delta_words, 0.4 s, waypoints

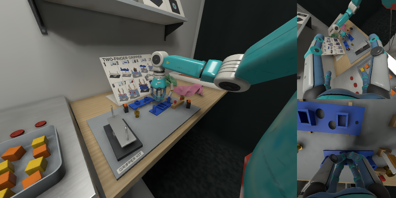R 53 266 497, 0 100 -2, 100 0 2, 0, tips 0 -6 124, 7 0 124, 0 7 123, -8 0 123. L -298 -84 101, 66 46 60, 67 0 -74, 126, tips 0 73 123, 73 0 123, 0 -73 123, -73 0 123. Base. Head -42 28. Camera 1181, 0 47 88, 100 0 0

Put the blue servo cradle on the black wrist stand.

R right 18 down 12 near 12 open 15t500491499i508500499m500506500r493500500 L right 0 tipaway 0 B500500500
